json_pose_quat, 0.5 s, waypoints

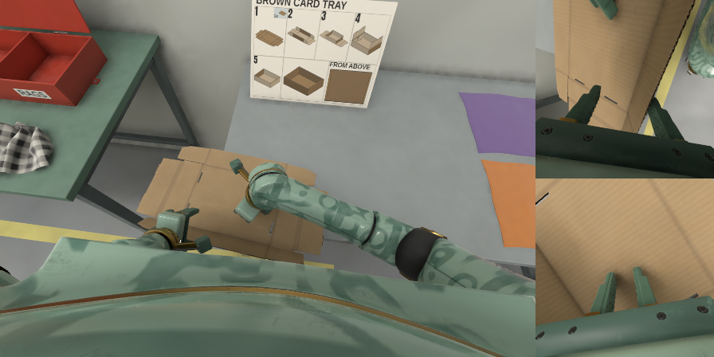R 329 89 799, 14 30 -94, 89 -45 -1, 27. L 241 214 839, 51 -4 -86, -86 7 -51, 70. Base. Head 7 63. Camera 113 8 1400, 45 5 -89, 12 -99 0
{"right": {"position": [0.329, 0.089, 0.799], "rotation": [0.094, -0.841, -0.514, -0.139], "gripper": 0.027}, "left": {"position": [0.241, 0.214, 0.839], "rotation": [0.180, -0.654, 0.708, -0.194], "gripper": 0.070}, "base": [0.000, 0.000, 0.000], "head": [0.120, 1.099]}

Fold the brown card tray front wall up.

{"right": {"position": [0.337, 0.094, 0.799], "rotation": [0.119, -0.755, -0.634, -0.119], "gripper": 0.013}, "left": {"position": [0.241, 0.213, 0.839]}}
